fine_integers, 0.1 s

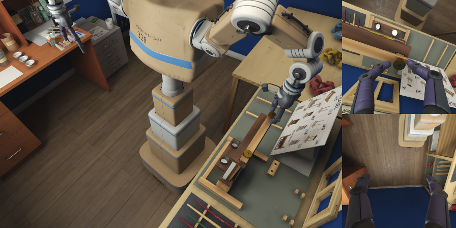R 337 -231 541, 0 0 -100, 0 100 0, 126, tips 0 -74 146, 0 74 147. L 29 562 401, 2 -12 -99, -89 -45 4, 36, tips 0 27 146, 0 -26 147. Base. Camera 643 673 1100, -41 -46 -79, -68 73 -6
33747,-23122,54140,-13,-31405,-13,12610,0,-7439,14612,0,7364,14674,2919,56194,40083,25961,-15982,1213,3640,0,2672,14584,0,-2628,14677,0,0,0

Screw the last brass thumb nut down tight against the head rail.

33758,-23118,54139,-16,-31405,-26,12610,0,-7436,14613,0,7360,14675,2884,56192,40231,26552,-14767,1042,2668,0,2172,14584,0,-2128,14677,-1,-2,0
